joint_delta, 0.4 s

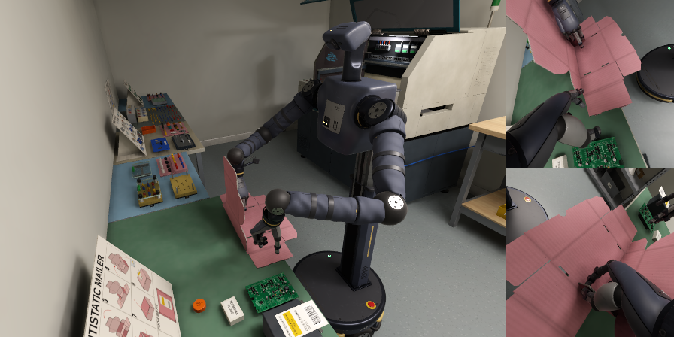R joints 45 23 -58 86 55 -80 -53, 523 -89 900, 20 -34 -92, -12 92 -37, 18, tips 21 48 121, 22 62 123, 4 100 121, -10 40 67, -21 39 61. L joints 39 46 -37 88 73 -85 -50, 520 298 959, -8 26 -96, -27 92 27, 72, tips 21 -33 125, 25 -134 107, 6 -106 126, -10 -41 66, -21 -39 61. Torso joints 814. Base. Camera 790 947 1613, -28 -85 -45, -94 34 -5

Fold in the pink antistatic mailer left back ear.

R489495492480493516490485t499513493i500492498m500500501r500500500l500500500 L502498499497500499499499t500500500i501498498m500500500r500500500l500499500 B500500500
